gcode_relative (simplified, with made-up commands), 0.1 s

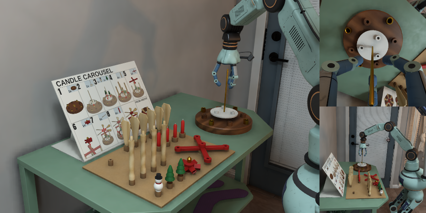R 475 -325 1005, 1 0 -100, -5 100 0, 44, tips 0 -30 146, 26 15 147, -26 15 146. Base. Camera -200 1002 1436, 58 -74 -35, -79 -62 2

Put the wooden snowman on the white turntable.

G91 G1 X0.1 Y-0.1 Z20.2 A0.0 B0.0 C0.0 S44.4
